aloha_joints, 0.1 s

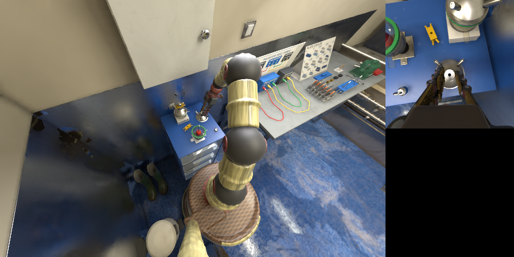R joints 29 22 35 80 23 52 -129, 571 -205 59, 4 34 -94, 99 -11 0, 28. Torso joints 258. Camera 40 157 855, 47 -24 -85, -45 -89 0
[0.515, 0.385, 0.617, 1.403, 0.409, 0.914, -2.256, 0.22, 0.258]

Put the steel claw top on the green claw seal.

[0.514, 0.349, 0.613, 1.426, 0.405, 0.929, -2.249, 0.16, 0.258]
